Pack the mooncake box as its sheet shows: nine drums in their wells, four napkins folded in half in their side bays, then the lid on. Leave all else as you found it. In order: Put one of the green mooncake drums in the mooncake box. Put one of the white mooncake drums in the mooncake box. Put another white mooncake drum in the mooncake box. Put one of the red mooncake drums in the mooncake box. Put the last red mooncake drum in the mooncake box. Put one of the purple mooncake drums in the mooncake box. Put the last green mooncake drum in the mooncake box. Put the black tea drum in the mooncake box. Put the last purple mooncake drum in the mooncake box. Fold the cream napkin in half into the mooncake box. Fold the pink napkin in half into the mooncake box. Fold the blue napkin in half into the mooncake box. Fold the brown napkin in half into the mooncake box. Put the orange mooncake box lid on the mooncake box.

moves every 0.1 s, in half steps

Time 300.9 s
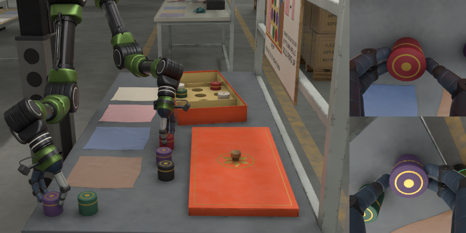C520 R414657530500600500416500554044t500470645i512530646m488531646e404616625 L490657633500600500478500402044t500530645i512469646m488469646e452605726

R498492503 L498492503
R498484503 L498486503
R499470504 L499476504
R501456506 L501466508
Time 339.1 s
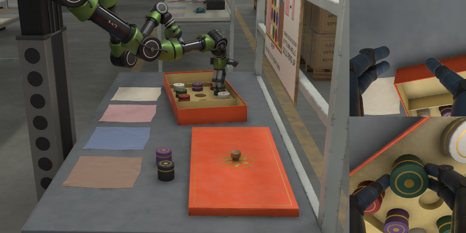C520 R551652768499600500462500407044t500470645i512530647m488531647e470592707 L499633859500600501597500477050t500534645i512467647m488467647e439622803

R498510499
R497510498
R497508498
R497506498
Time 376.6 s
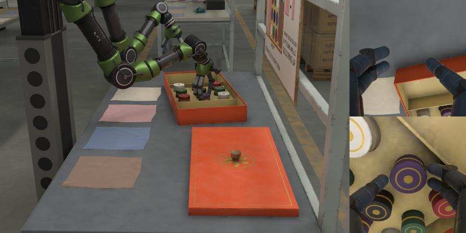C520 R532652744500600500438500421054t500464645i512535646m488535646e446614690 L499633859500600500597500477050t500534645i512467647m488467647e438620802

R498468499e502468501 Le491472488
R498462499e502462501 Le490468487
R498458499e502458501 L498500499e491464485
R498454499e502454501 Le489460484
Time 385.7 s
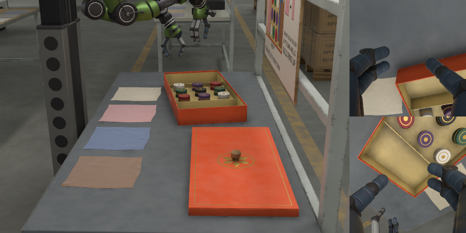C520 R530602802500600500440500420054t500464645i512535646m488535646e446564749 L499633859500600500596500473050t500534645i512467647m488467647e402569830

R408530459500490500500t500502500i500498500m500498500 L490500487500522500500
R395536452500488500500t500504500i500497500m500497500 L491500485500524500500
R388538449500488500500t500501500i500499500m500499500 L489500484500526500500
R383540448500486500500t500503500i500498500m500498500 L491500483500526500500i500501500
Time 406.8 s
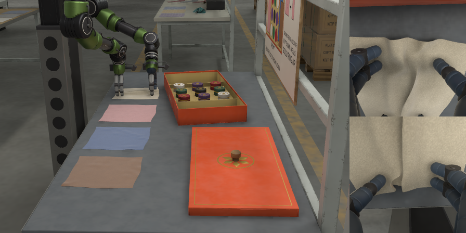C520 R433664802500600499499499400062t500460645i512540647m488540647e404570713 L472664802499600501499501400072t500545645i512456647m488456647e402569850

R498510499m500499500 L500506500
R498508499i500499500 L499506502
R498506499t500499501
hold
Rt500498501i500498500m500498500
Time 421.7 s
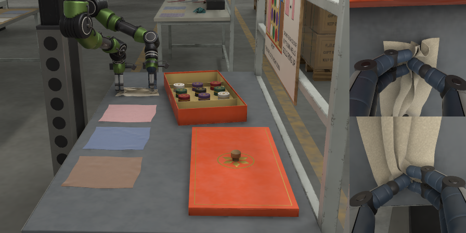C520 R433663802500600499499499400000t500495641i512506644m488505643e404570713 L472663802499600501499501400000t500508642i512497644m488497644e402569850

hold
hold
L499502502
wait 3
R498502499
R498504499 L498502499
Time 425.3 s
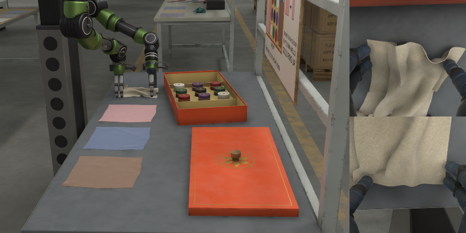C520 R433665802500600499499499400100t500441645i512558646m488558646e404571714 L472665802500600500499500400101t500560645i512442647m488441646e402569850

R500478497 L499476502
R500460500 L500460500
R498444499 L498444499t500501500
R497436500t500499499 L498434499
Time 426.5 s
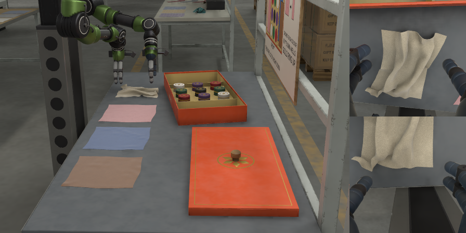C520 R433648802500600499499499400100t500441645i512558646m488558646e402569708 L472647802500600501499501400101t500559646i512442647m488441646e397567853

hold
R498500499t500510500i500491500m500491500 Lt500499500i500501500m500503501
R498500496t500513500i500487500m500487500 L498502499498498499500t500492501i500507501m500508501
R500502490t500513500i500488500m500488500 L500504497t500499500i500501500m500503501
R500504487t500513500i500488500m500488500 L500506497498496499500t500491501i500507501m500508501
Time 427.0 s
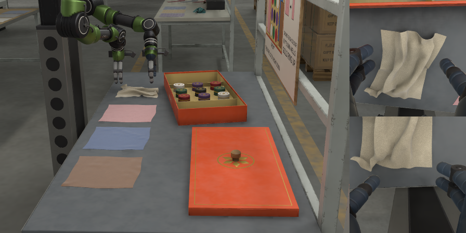C520 R433648801500600499499499400076t500453645i512546646m488546646e402569708 L472648802500600501500501400093t500555646i512445647m488446647e397567853

R502506484t500513500i500488500m500488500 L501506496t500502499i500499499m500498499
R501506483t500512500i500488500m500488500 L502506494500496500500m500498499
R502506481t500511500i500488500m500488500 L502506494500496500500
R500506480501498498500t500504500i500497500m500497500 L502506494500496500500m500498500
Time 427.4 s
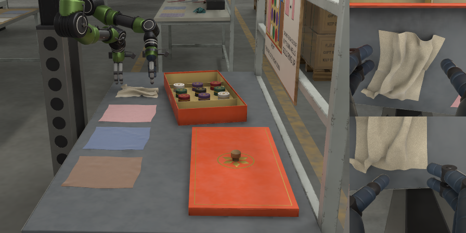C520 R434649799500600499499499400049t500467645i512533647m488533647e401568706 L472649801500600501502501400095t500556646i512445646m488445646e397567853

R502508481t500512498i500491499m500491499 L502508494500496500500
R502508481t500501500i500499500m500499500 L502508494500496500500
R502506481t500510498i500491499m500491499 L499508494500494500500
R500506480t500497501i500500501m500499500 L501506496
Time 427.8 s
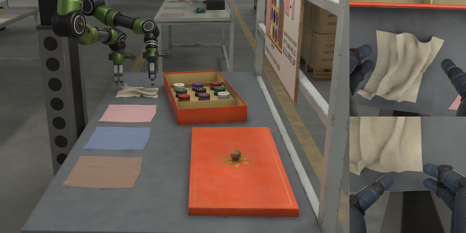C520 R434650796501600499500499400037t500474644i512528646m488528646e399568704 L473650800500600501505501400095t500557646i512444646m488444647e398567853

R501506483t500498501 L501506496500496497500
R501506486m500502501 L501506496500496497500
R500504490i500501500
R500502493 L500502497500498500500
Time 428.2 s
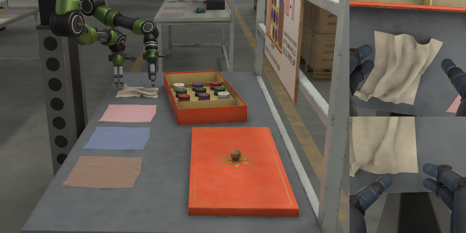C520 R434651793501600499500499400041t500470645i512529647m488529647e398567703 L473651800501600501507500400095t500557646i512444646m488444647e398567854

R501504496 L498504499
R500506497 L500506500
R498514499 L500514500
R500522500 L500520500
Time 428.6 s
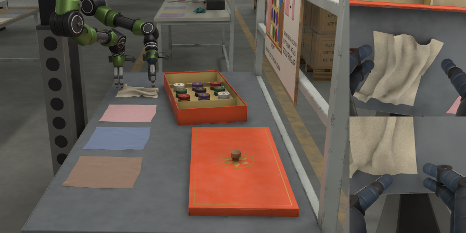C520 R434652793501600499500499400041t500470645i512529647m488529647e397567703 L473653799500600501507501400095t500557646i512444646m488444647e399567853

R500528500 L500528500
R500532500 L500532500
R500534500 L500534500
R500536500 L498534499
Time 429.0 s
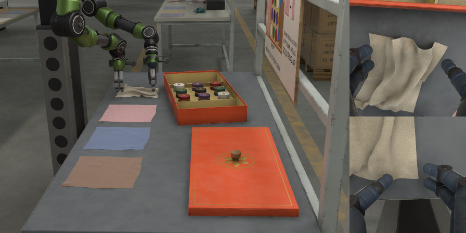C520 R434658793501600499500499400041t500470645i512529647m488529647e398568705 L473658799500600501507501400095t500557646i512444646m488444647e400568853

R500534500 L500534500
R498532499 L500532500
R499526502 L500526500
R499518502 L500518500
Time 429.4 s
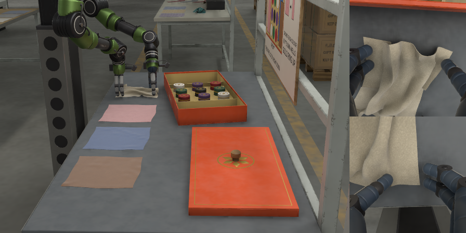C520 R434663793501600499500499400041t500470645i512529647m488529647e399568707 L473663799500600501507501400095t500557646i512444646m488444647e402569852

L498510499
hold
R498502499
hold
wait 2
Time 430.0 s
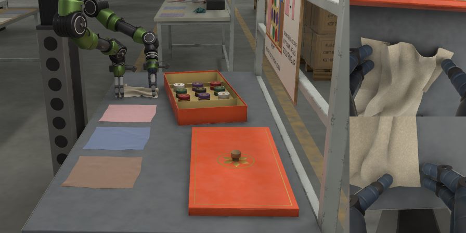C520 R434664793501600499500499400041t500470645i512529647m488529647e399569707 L473664799501600501507501400095t500557645i512444646m488444647e403569852

hold
R500502500 L499502502
R500506500 L499504502
R500508500 L500506500
R499508502 L500506500
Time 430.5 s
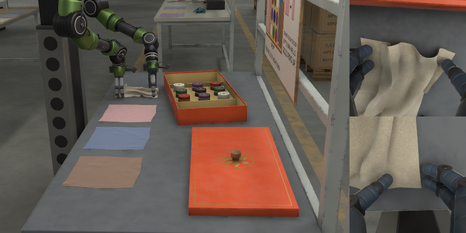C520 R434664793501600499500499400041t500470645i512529647m488529647e399569708 L473664799500600501507501400095t500557645i512444646m488444647e403569851

R499508502 L500508500
L500508500
Rt500499500 L500508500
R498506499m500499500
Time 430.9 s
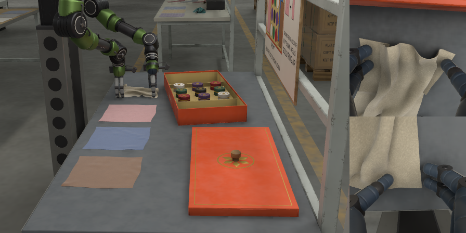C520 R434665793501600499500499400041t500471645i512529647m488530647e400569708 L473665799501600500507500400096t500556645i512444646m488444646e404569851

R498504499t500498501 L499506502
L499504502
Lt500501500
Rm500498500 Li500501501
Rt500497501
hold
Lt500501500m500501500
Rm500498500
Rt500497500 Li500501500
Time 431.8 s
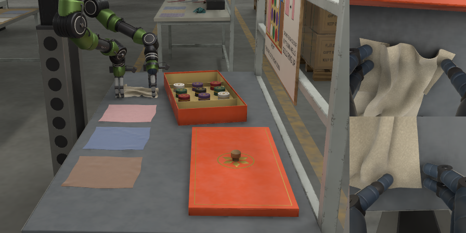C520 R434664793501600500500500400041t500471645i512529647m488529647e399569708 L473665799501600501507501400096t500557645i512444647m488444646e403569851

Rt500496500
Rt500504500i500495500m500494500 Lt500511500i500492500m500492500
Rm500495500 Lt500521499i500482500m500483500
R500506500i500495500 Lt500525498i500477499m500478499
R498506499t500505500i500495500m500494500 L499504502t500519497i500478497
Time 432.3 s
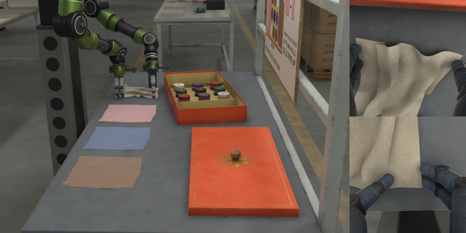C520 R434664793501600500500500400036t500472646i512524647m488527647e400569708 L473665799501600500507500400126t500577645i512425647m488425646e403569851

Rt500505500i500495500 Lt500510497i500488496m500496500
Rt500505500i500495500m500494500 Lt500501500i500500499m500503501
Rt500506500i500495500 L500502500t500494502i500506501
Rt500506499i500495500m500493499 L500504500i500506502
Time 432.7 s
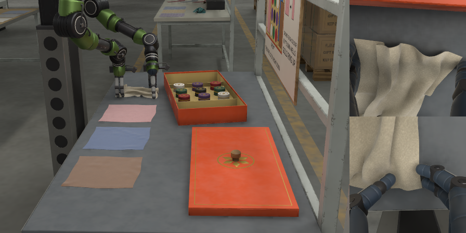C520 R434664793501600500500500400031t500475646i512519647m488526647e400569708 L473665799501600501507501400126t500579644i512423646m488425646e404569851

R500506497t500506499i500495500 L500506500t500495501i500504501
Rt500507499i500495500m500494499 L500508500t500496501i500502501m500502501
R498504496499500502500t500506500i500495500m500495500 L500506500t500495502m500503501
R499506494i500495500 Li500503501
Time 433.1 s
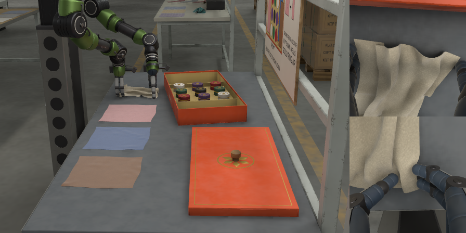C520 R434664794500600500500500400021t500478646i512514647m488519646e399569708 L473666799501600501507501400126t500578644i512424646m488424646e404569851

Rt500505500i500495500m500496500 L499504502t500495502m500504501
Rt500506500i500495500m500495500 Lt500494503i500504502
Rt500507499i500494500m500495500 Li500505502
Rt500507499i500494500m500495500 Lt500494503m500504502
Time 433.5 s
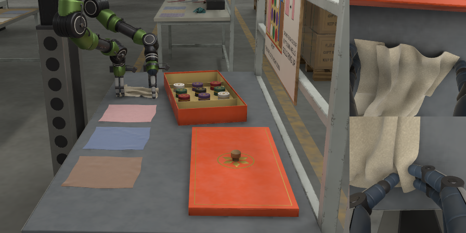C520 R435664794500600501500501400013t500480646i512508647m488514647e399569708 L473665799501600500507500400126t500577645i512424646m488425646e404569851

Rt500508499i500494500m500495500 Lt500494503i500505502m500504502
Ri500494499m500495500 Lt500493503i500505502m500504502
Rt500507499i500494499m500495500
Rt500506499m500495500 Lt500493502i500506502
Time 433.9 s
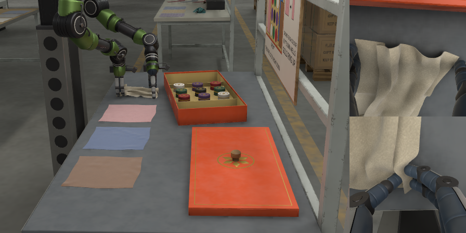C520 R435664794500600501500501400004t500485646i512503647m488509647e399569708 L473665799501600500507500400126t500576645i512425646m488425646e404569851

Rt500507500m500495500 L499504502t500493502m500505502
Rm500495500 Lt500493502
Rt500507499m500495499 Li500505502
Rt500508499m500494500
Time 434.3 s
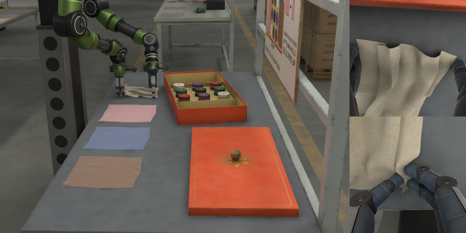C520 R435664794500600501500501400000t500486647i512503647m488504647e399569708 L473665799501600500507500400126t500574646i512426646m488426647e404569851

R498508493t500509498
Rt500508497i500495498m500496498 Lt500496502
R498508493t500518491i500486494m500488494
R496506495t500527485i500480489m500482489
Rt500529484i500478488m500480489 Lt500497502i500504502
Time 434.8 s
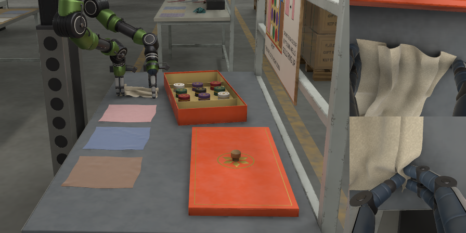C520 R435664793500600500500500400000t500489646i512503647m488502647e399569708 L473665799501600500507500400126t500574646i512426647m488426647e404569851

R498506496t500528484
Lt500497501
Lt500498501
Rt500526485 Lm500504501
Lt500498500
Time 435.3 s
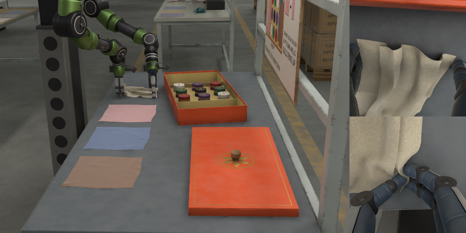C520 R434664793500600500500500400000t500490645i512502647m488502646e399569708 L473665799501600500507500400126t500574646i512427647m488427647e404569851

Lt500498500m500503501
Lt500499500
Li500503501
Lm500502501
L500500500m500501501
L500496500
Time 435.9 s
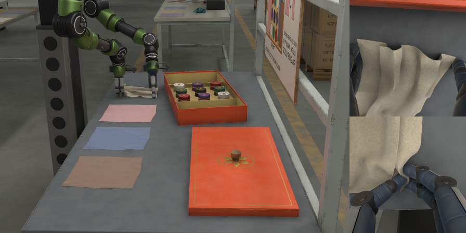C520 R434664793500600500500500400000t500490645i512502647m488502646e399569708 L473665799501600501507501400126t500574646i512427647m488428647e404569851

L500490500t500499500m500501500
L500476500i500501500
L500460500t500501500i500499499m500499499
L498450499i500497499m500498499
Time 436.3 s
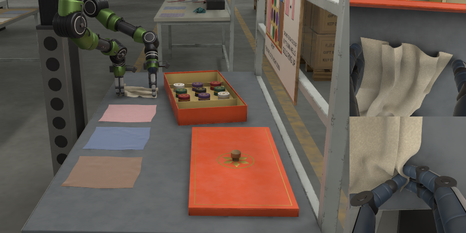C520 R434664793500600500500500400000t500491645i512502647m488502646e399569708 L473662799501600501507501400126t500573646i512429648m488429647e402569852

L498448499t500496500i500502499m500502499
L498456496500502500500t500489500i500511500m500511500
L499468492i500511500m500511500
L499482489500504500500t500490499i500510499m500511499
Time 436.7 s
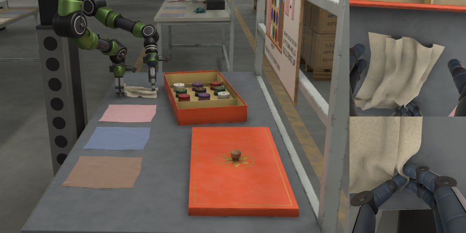C520 R434664793500600500500500400000t500491645i512502647m488502646e399569708 L473655799501600501507500400111t500565646i512437647m488437647e400568853

L498492486500504500500t500490499i500510499m500510499
L499496484500506500500t500490500i500510500m500511500
L498498483t500489500i500512500m500512500
L498498483500506500500t500488500i500512500m500513500
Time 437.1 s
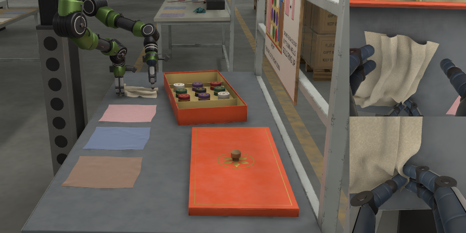C520 R434664793500600500500500400000t500491645i512502647m488502646e399569708 L473654796501600501504501400088t500554646i512448647m488449647e401568854

L498498483500506500500t500489500i500511500m500512500
L498498483500506500500t500489500i500512500m500512500
L498498483500506500500t500488500i500512500m500512500
L498498483t500488500i500512500m500511500
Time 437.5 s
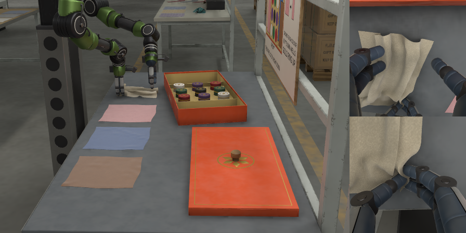C520 R434664793500600500500500400000t500491645i512502647m488502646e399569708 L472653794501600501501501400061t500540646i512462647m488463647e403568854

L499500482500504500500t500490500i500505500m500505500
L498500483500506500500t500495500i500505500m500505500
L498500483t500497499
L498498483499506502500t500492498i500508499m500508499
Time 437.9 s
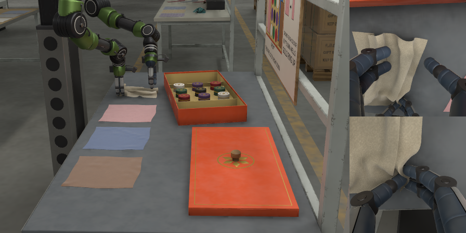C520 R434664793500600500500500400000t500491645i512502647m488502646e399569708 L472653791501600501498501400045t500531646i512469647m488470647e405569854

L498498483499506502500t500497499i500502499m500502499
L498498483t500500501i500501500m500499500
L498498483500506500500t500503501
L498498483m500498501
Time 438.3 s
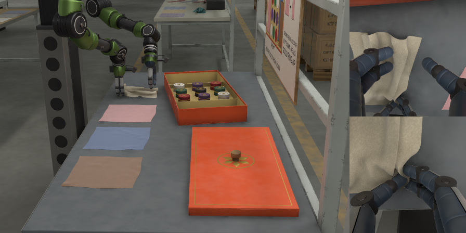C520 R434664793500600500500500400000t500491645i512502647m488502646e399569708 L472653788500600501495501400040t500529645i512472646m488472646e407569854

L498498483500506500500i500499500
L498498483500506500500
L498500483500506500500
L498500483498506499500
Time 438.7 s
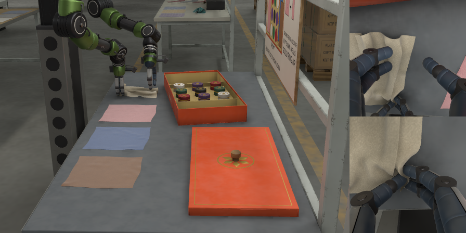C520 R434664793500600500500500400000t500491645i512502647m488502646e399569708 L472653785501600501492501400042t500530645i512471647m488471647e409570853

L498498483
L498498483500504500500
L498498483500504500500
L498500486500504500500
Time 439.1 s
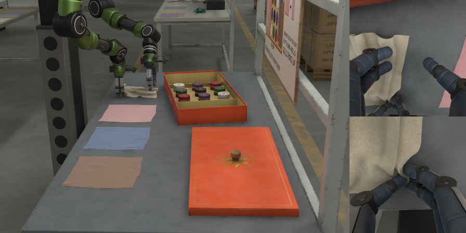C520 R434664793500600500500500400000t500491645i512502647m488502646e399569708 L471653783501600500489501401042t500530645i512471647m488471647e410570853

L499500492500504500500
hold
hold
hold
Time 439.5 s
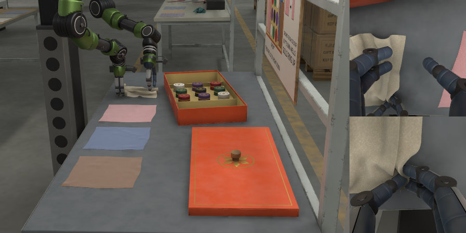C520 R434664793500600500500500400000t500491645i512502647m488502646e399569708 L471653782501600501487501401042t500530645i512471647m488471647e411570853

L498504496
L498508493
L497516488500502500500
L498524483500504500500
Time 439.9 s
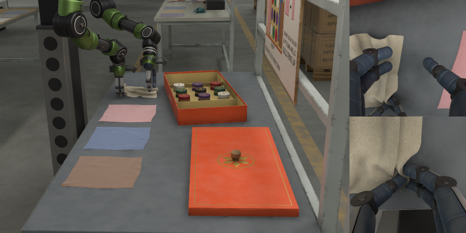C520 R434664793500600500500500400000t500491645i512502647m488502646e399569708 L471654780501600501487501401042t500530645i512471647m488471647e412570852

L497532480500506500500
L497534480
L497534488500504500500
L498530493
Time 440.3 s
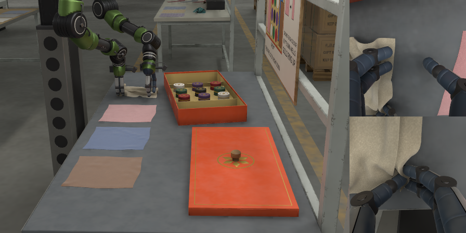C520 R434664793500600500500500400000t500491645i512502647m488502646e399569708 L471660777501600501484501401042t500530645i512471647m488471647e415571850

L499526502
L500520510
L501514516
L500506520
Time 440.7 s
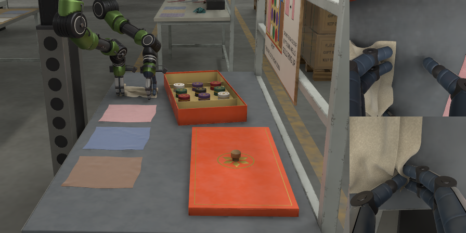C520 R434664793500600500500500400000t500491645i512502647m488502646e399569708 L471663779501600501484501401042t500530645i512471647m488471647e416571849

L500504523
L500502523
L503502522
L503500522
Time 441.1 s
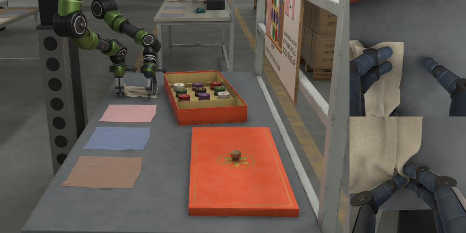C520 R434664793500600500500500400000t500491645i512502647m488502646e399569708 L471663782501600501484501401042t500530645i512471647m488471647e414571850

L503500522
L501502521
L501502518
L500502513
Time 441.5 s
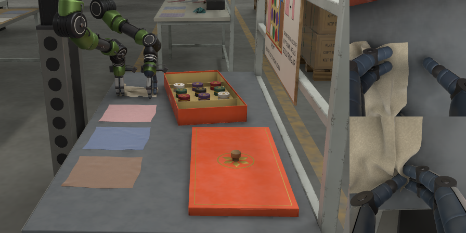C520 R434664793500600500500500400000t500491645i512502647m488502646e399569708 L471663786501600501484501401042t500530645i512471647m488471647e412571851

L500500507
hold
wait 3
L500504500
L500506500
